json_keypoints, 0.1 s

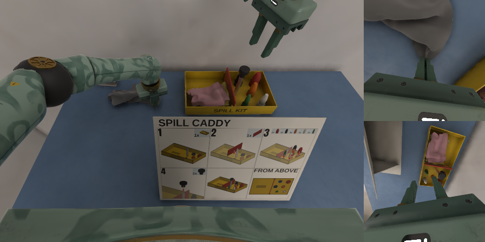R 493 -199 350, 13 0 -99, 90 42 11, 39. L 566 118 28, 7 4 -100, 34 -94 -1, 2. Base. Head 0 57. Camera 110 0 596, 54 0 -84, 0 -100 0
{"right": {"points": [478.4, -198.1, 469.0, 466.7, -211.1, 346.6, 520.2, -186.0, 353.3]}, "left": {"points": [557.6, 113.9, 147.4, 570.3, 107.8, 27.7, 562.5, 128.9, 27.9]}, "base": [0.0, 0.0, 0.000], "head": [-0.001, 0.998]}

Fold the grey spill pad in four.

{"right": {"points": [478.4, -198.2, 468.9, 466.7, -211.2, 346.5, 520.2, -186.2, 353.2]}, "left": {"points": [534.9, 120.1, 155.8, 544.7, 113.5, 35.9, 538.8, 134.4, 36.3]}, "base": [0.0, 0.1, 0.000]}
